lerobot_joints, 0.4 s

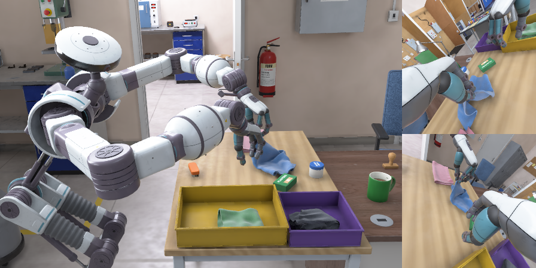R joints 131 59 -88 110 91 -53 5, 754 -174 141, 6 6 -100, 68 73 8, 43, tips 21 27 153, 29 90 155, 6 89 155. L joints 140 45 -101 103 84 -43 21, 819 64 139, 11 -9 -99, -73 67 -14, 0, tips 22 -44 155, 34 -61 154, 6 -68 155. Torso joints 281. Base. Camera 621 -1490 757, -3 93 -37, 100 2 -3
{"right_j1.pos": 130.7, "right_j2.pos": 59.4, "right_j3.pos": -87.7, "right_j4.pos": 110.1, "right_j5.pos": 90.9, "right_j6.pos": -53.3, "right_j7.pos": 5.2, "right_grip.pos": 36, "right_thumb_x.pos": 21.0, "right_thumb_y.pos": 26.5, "right_thumb_z.pos": 152.9, "right_index_x.pos": 29.4, "right_index_y.pos": 89.6, "right_index_z.pos": 154.8, "right_middle_x.pos": 5.6, "right_middle_y.pos": 89.3, "right_middle_z.pos": 154.7, "left_j1.pos": 139.6, "left_j2.pos": 45.1, "left_j3.pos": -101.3, "left_j4.pos": 103.0, "left_j5.pos": 83.8, "left_j6.pos": -43.2, "left_j7.pos": 21.2, "left_grip.pos": 0, "left_thumb_x.pos": 22.2, "left_thumb_y.pos": -44.4, "left_thumb_z.pos": 154.6, "left_index_x.pos": 34.2, "left_index_y.pos": -60.7, "left_index_z.pos": 154.3, "left_middle_x.pos": 5.7, "left_middle_y.pos": -68.0, "left_middle_z.pos": 154.7, "t1.pos": 281.2, "forward.pos": 0.0, "left.pos": 0.0, "turn_left.pos": 0.0}

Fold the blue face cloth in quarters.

{"right_j1.pos": 131.4, "right_j2.pos": 62.4, "right_j3.pos": -87.5, "right_j4.pos": 114.3, "right_j5.pos": 89.2, "right_j6.pos": -53.9, "right_j7.pos": 8.7, "right_grip.pos": 36, "right_thumb_x.pos": 21.0, "right_thumb_y.pos": 26.7, "right_thumb_z.pos": 152.9, "right_index_x.pos": 29.4, "right_index_y.pos": 89.5, "right_index_z.pos": 154.8, "right_middle_x.pos": 5.8, "right_middle_y.pos": 88.9, "right_middle_z.pos": 154.5, "left_j1.pos": 144.0, "left_j2.pos": 45.9, "left_j3.pos": -101.0, "left_j4.pos": 105.8, "left_j5.pos": 87.2, "left_j6.pos": -47.0, "left_j7.pos": 22.4, "left_grip.pos": 0, "left_thumb_x.pos": 25.1, "left_thumb_y.pos": -78.7, "left_thumb_z.pos": 140.5, "left_index_x.pos": 28.2, "left_index_y.pos": -43.9, "left_index_z.pos": 146.8, "left_middle_x.pos": 6.7, "left_middle_y.pos": -57.9, "left_middle_z.pos": 149.8, "t1.pos": 278.9, "forward.pos": -0.1, "left.pos": 0.0, "turn_left.pos": 0.0}
